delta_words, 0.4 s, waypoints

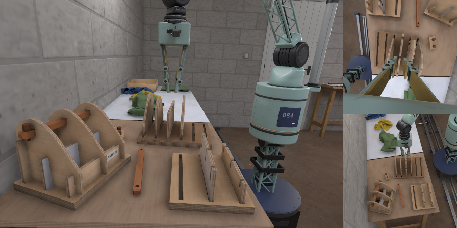R 10 127 834, 0 100 0, -100 0 10, 21. Camera 338, 1 28 96, 100 -4 0

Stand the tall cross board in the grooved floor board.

R left 1 down 129 tipaway 0
